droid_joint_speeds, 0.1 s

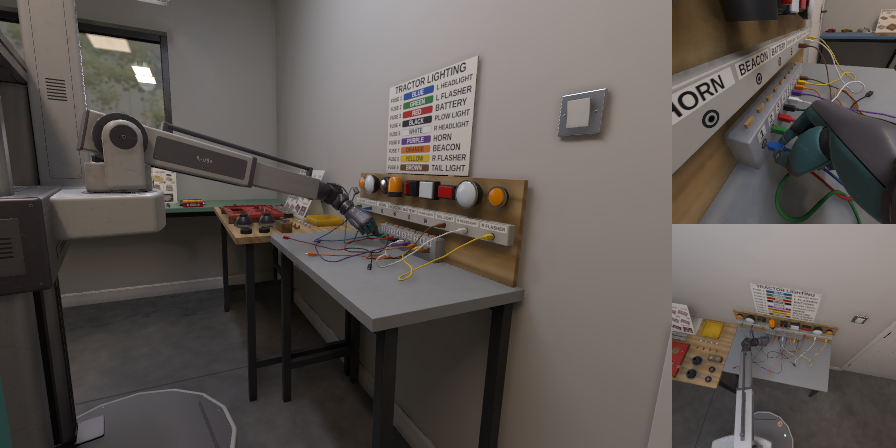R joints -8 77 251 -53 -64 140, 874 -39 823, 62 -11 -78, -17 -99 0, 0, tips 15 41 122, 16 63 122, 7 32 70, -8 28 64, -17 31 56. Torso joints 633. Base. Camera 20 -1008 1074, 56 81 -17, 83 -56 2

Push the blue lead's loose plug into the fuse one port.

[0.00, 0.00, 0.000, 0.00, 0.00, 0.00, 1.00, 0.004, 0.012, -0.011, 0.007, -0.015, -0.005, 0.000, 0.000, 0.000, 0.000, 0.000, 0.000, 0.000, 0.000, 0.000, 0.000, 0.000, 0.000, 0.00]
